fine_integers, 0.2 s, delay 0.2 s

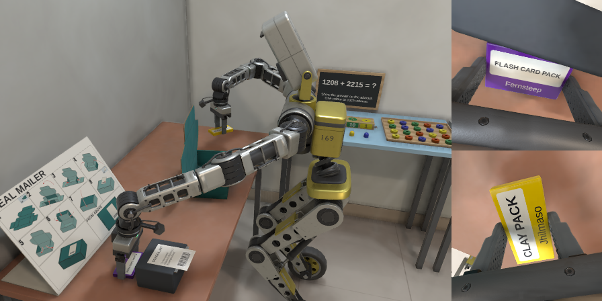R 401 -127 872, 0 0 -100, 71 -70 0, 51. L 461 650 778, 13 1 -99, -12 99 0, 94. Base. Camera -21 1339 1565, 23 -85 -47, -96 -26 0
40116,-12709,87202,28980,12118,-55,5066,46146,65044,77773,-1777,30013,80,9390,0,0,0

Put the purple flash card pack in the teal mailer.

36347,-4193,87323,26910,16221,-74,4800,46100,65029,82227,-1783,30000,81,8801,-13,4,1
